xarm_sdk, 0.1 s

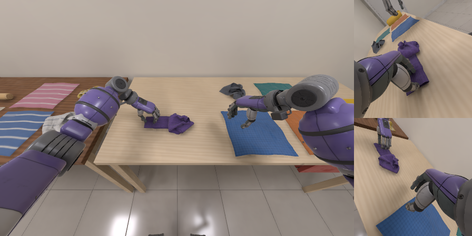R 481 -239 933, 0 1 -100, 86 50 1, 44, tips 15 17 124, 21 76 126, 4 76 126, -13 77 122. L 574 144 822, 0 0 -100, 0 100 0, 31, tips 14 -24 124, 21 -70 125, 4 -70 125, -13 -71 121. Base. Head 0 48. Camera 172 0 1290, 67 0 -74, 0 -100 0
right.set_servo_cartesian([480.6, -239.4, 933.5, 179.6, -0.2, 120.3])
right.set_gripper_position(391)
right.move_thumb(14.8, 17.2, 124.1)
right.move_index(21.5, 76.3, 125.5)
right.move_middle(3.5, 76.4, 125.6)
right.move_ring(-12.6, 76.8, 122.0)
left.set_servo_cartesian([573.7, 143.6, 822.3, 179.8, -0.2, 179.9])
left.set_gripper_position(277)
left.move_thumb(14.4, -24.0, 124.4)
left.move_index(20.6, -70.2, 125.0)
left.move_middle(3.8, -70.2, 125.3)
left.move_ring(-12.8, -71.0, 121.5)
base.move(0.0, 0.0, 0.0)
head.move(0.1, 48.0)

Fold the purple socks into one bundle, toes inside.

right.set_servo_cartesian([480.4, -239.2, 933.3, 179.6, -0.2, 120.3])
right.set_gripper_position(393)
right.move_thumb(15.0, 17.7, 124.1)
right.move_index(21.4, 75.6, 125.5)
right.move_middle(3.6, 75.6, 125.6)
right.move_ring(-12.5, 76.2, 122.0)
left.set_servo_cartesian([573.7, 143.6, 821.3, 179.8, -0.1, 179.9])
left.set_gripper_position(275)
left.move_thumb(14.5, -23.7, 124.4)
left.move_index(20.5, -70.3, 125.0)
left.move_middle(3.8, -70.3, 125.2)
base.move(0.1, 0.0, 0.0)
